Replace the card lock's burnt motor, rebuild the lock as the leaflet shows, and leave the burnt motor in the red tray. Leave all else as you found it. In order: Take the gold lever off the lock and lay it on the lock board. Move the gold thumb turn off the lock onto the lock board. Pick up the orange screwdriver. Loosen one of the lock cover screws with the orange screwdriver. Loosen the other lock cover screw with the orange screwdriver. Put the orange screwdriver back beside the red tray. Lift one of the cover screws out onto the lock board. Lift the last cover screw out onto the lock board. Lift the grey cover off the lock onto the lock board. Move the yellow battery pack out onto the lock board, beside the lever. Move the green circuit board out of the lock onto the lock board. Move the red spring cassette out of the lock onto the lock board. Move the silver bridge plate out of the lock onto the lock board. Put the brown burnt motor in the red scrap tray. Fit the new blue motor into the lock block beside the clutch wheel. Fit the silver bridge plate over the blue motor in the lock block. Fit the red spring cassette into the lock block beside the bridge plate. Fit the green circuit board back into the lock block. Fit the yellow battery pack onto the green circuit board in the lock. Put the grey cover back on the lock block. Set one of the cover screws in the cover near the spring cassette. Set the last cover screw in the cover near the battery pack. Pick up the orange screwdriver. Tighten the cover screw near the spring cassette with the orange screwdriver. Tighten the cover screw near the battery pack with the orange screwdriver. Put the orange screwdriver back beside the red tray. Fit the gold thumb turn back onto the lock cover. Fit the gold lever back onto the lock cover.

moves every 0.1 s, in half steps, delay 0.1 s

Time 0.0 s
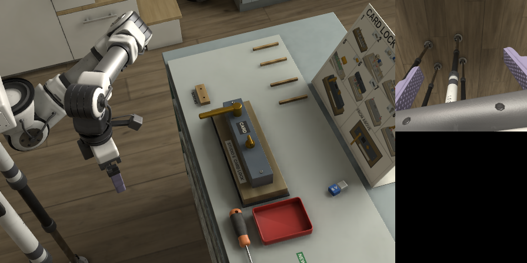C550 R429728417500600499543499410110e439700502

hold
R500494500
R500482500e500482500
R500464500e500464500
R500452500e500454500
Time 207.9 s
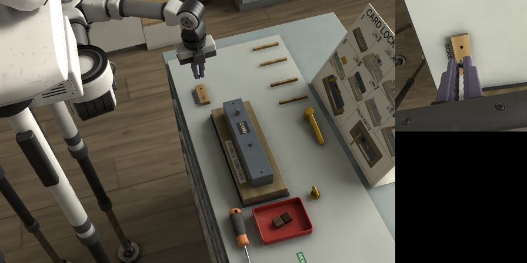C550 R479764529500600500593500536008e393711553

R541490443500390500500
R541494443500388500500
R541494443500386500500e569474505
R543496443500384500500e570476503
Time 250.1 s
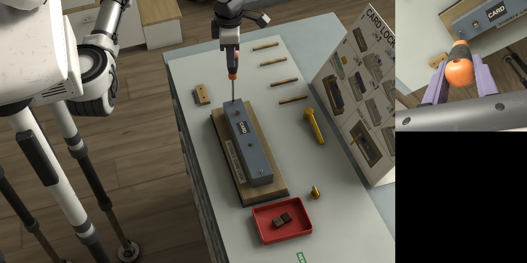C550 R502724496499600500494500400031e433687550

R500488500498492499500
R500488500500450500500
R499494502500406500500e475450485
R499498502500384500500e477454485
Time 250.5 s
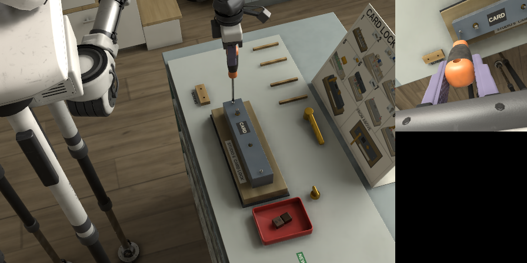C550 R502722496499600499528500404031e430681548

R499498502500382500500e486476492
R500500500500382500500e496498499
R500500500500380500500e499506502
R500500500502380499500e496500501
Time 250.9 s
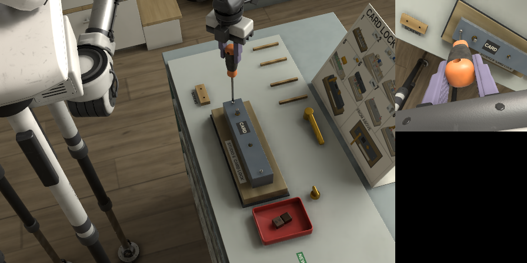C550 R502722496500600498592500461031e429679547

R498500501502382499500e496498501
R498500499500382500500e499504502
R500498500498380499500e498500499
R500500500500380500500e496496499
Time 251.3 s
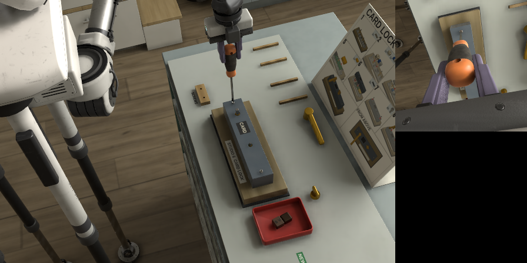C550 R502722496500600499594500535031e428679547

R498498499502380501500e502502501
R498500499502380499500e502502501
R500500500501382498500e496496499
R500500500501382498500e498498499
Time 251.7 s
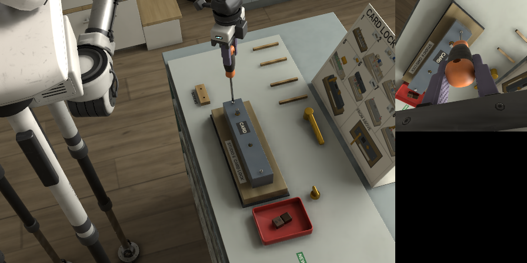C550 R502722496501600500522500598031e428678547

R501498498500380500500e504502499
R501498498500380500500e503496497
R500500500500380500500e502498499
R500500500500380500500e504502501
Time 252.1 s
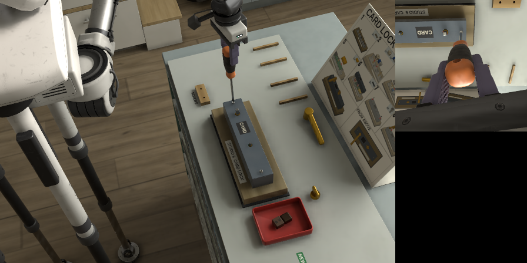C550 R502722496501600500438500579031e428678547

R501500498500380500500e504498499
R502500499502382501500e503494497
R500500500502390501500e506506502
R500508500500430500500e507516506
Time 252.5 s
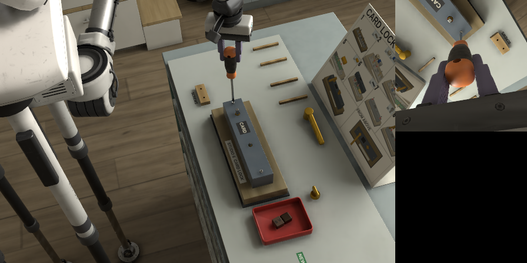C550 R502722496500600501400500505031e429678547

R500514500500480500500e506518508
R500512500500544500500e510526509
R498504499500594500500e509532511
R500502500500616500500
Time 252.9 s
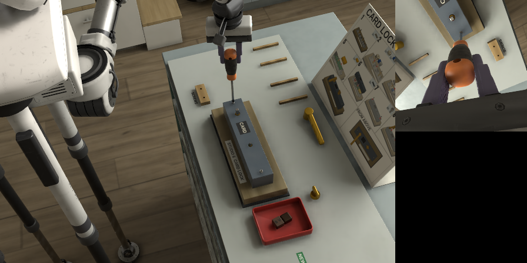C550 R502724496500600501404500527031e431683549

R500502500499620502500e508526508
R500502500498620501500e505518505
R500502500498620499500e497508503
R500502500498622499500e494498500
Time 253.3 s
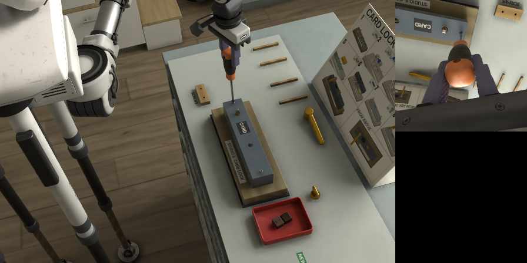C550 R502724496501600501459500591031e432687550

R500502500498622499500e499508502
R500502500498620499500e499506502
R502502501498620501500e496498501
R502502501498620501500e499506502
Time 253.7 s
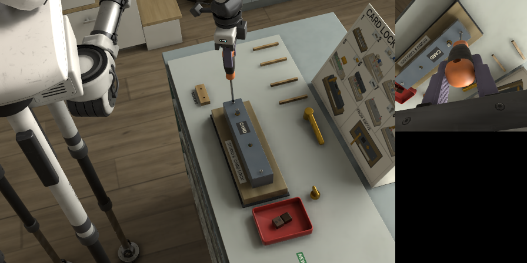C550 R502724497501600500545500589031e432687550

R500502500498620499500e499508502
R501502498498620499500e500502500
R502502499498620501500e504504501
R502502499498620501500e502502501
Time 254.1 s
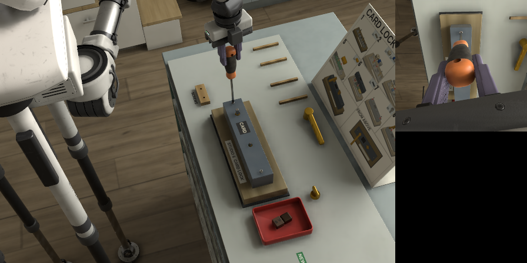C550 R502724497500600500598500522031e432688550

R501502498498620501500e502502501
R501502498498618499500e500500500
R501502498498620501500e498494499
R502502499498620501500e504504501
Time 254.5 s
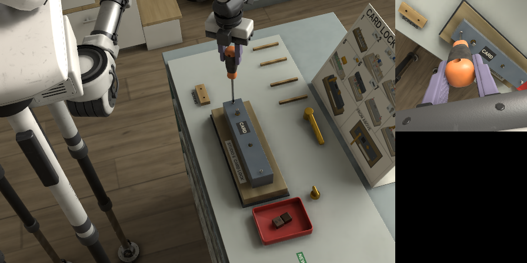C550 R502724497500600500579500439031e432687550

R501502498498620501500e504504501
R501502498498620501500e502504501
R501502498498610501500e499504502
R501502498498570499500
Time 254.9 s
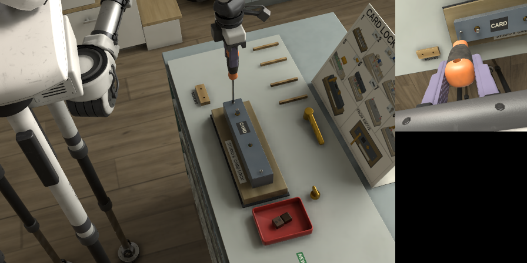C550 R502724496499600500515500401031e433687550

R500502500498526499500
hold
hold
R501494498500500500500
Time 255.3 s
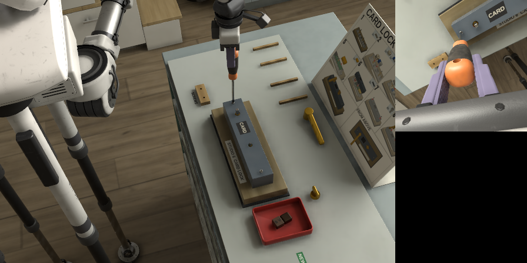C550 R502724496499600500494500400031e433688550

R501488498500492500500
R500488500498450499500e486470492
R499494502500406500500e472450488
R499498504500384500500
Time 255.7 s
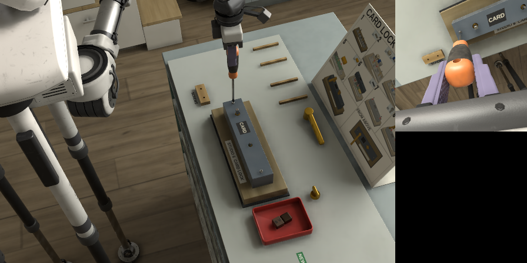C550 R502722496499600500528500404031e431682548

R499500502501382498500e483476493
R500500500501382498500e496500501
R500500500500380500500e498502501
R498500499500380500500e496496499
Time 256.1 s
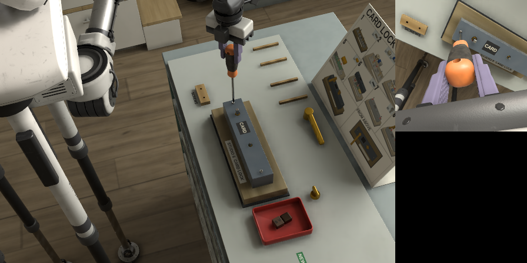C550 R502722496500600499592500461031e429679547

R498498499500382500500e498504501
R500498500500382500500e499504502
R499500502500380500500e496498499
R498500499500380500500e498500501
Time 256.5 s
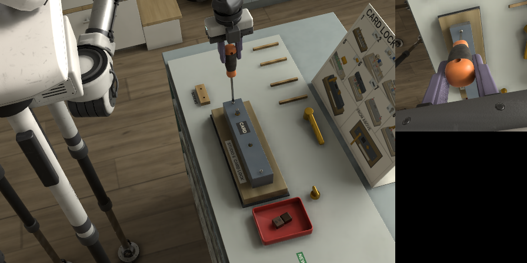C550 R502722497500600499589500546031e428679547

R498500499501380498500e499504502
R500500500502380499500e499496498
R500500500500380500500e499496498
R501498498500382500500e504502501
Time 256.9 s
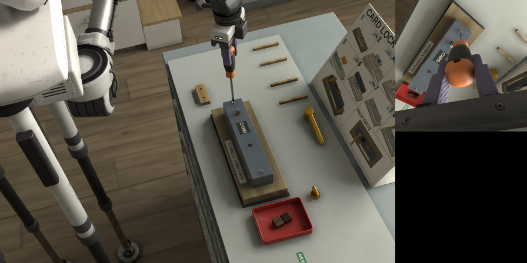C550 R502722496501600500521500598031e428679547

R500498500500382500500e502498499
R500500500502380501500e501496498
R500500500502380501500e506502500
R501500498501380498500e504502501
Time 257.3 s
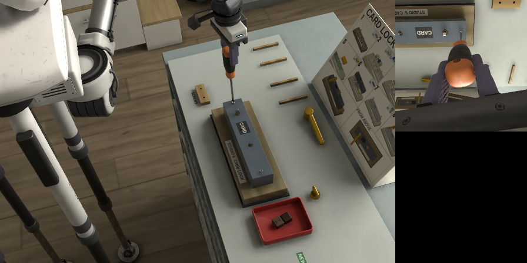C550 R502722496501600501438500579031e428679547

R501500498501380498500e501494498
R500500500500380500500e502498499
R500500500500390500500e504502499
R500508500500430500500e505512504
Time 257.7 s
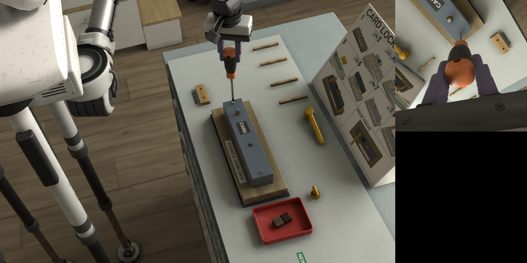C550 R502723496500600501400500505031e429679547

R501514498e510522507
R501510498500496500500e509518507
R500504500
hold
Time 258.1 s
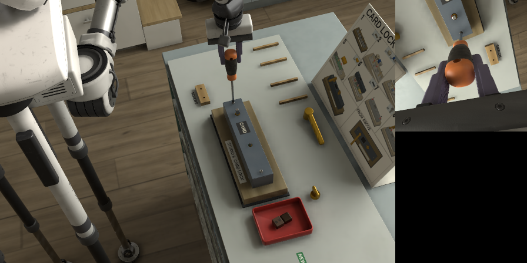C550 R502724496500600501400500493031e430681548

hold
R500504500499548502500
R500504500499598502500
R500504500499620502500e512532510
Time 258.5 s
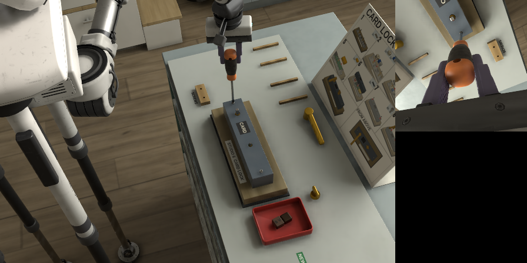C550 R502724496500600501401500516031e431683549

R500504500498620499500e503518505
R498504499498620499500e497510503
R500504500498622499500e494500500
R500504500498622501500e497506503
